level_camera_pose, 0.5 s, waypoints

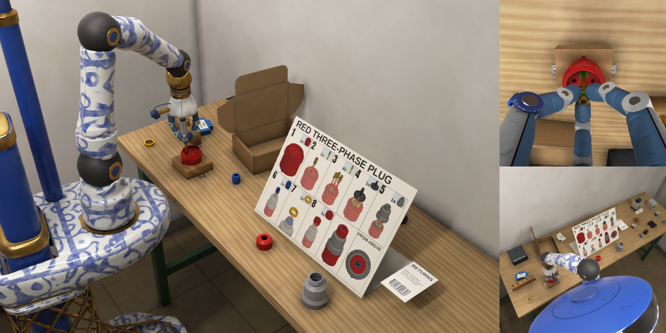R -213 998 1506, 1 100 0, -9 0 100, 7, tips 0 -10 146, 10 6 146, -10 6 146. Base. Camera 1980, -1 59 80, 100 2 0
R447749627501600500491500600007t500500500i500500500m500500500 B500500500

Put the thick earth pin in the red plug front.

R447755626501600500491500600000t500509495i488493493m512493493
